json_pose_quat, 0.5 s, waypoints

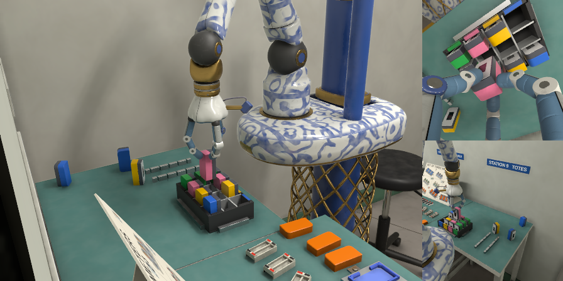R 394 142 149, 0 -1 -100, 87 49 0, 24, tips 0 -22 147, 12 7 142, -20 12 146. Base. Camera 791 946 553, -41 -83 -38, -89 46 -4
{"arm": {"position": [0.394, 0.142, 0.149], "rotation": [0.004, 0.507, 0.862, -0.002], "gripper": 0.024, "thumb": [0.000, -0.022, 0.147], "index": [0.012, 0.007, 0.142], "middle": [-0.020, 0.012, 0.146]}, "base": [0.000, 0.000, 0.000]}

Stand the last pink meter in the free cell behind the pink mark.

{"arm": {"position": [0.395, 0.140, 0.129], "rotation": [-0.004, 0.504, 0.864, -0.020], "gripper": 0.009, "thumb": [0.000, -0.014, 0.143], "index": [0.011, 0.007, 0.142], "middle": [-0.013, 0.002, 0.142]}}
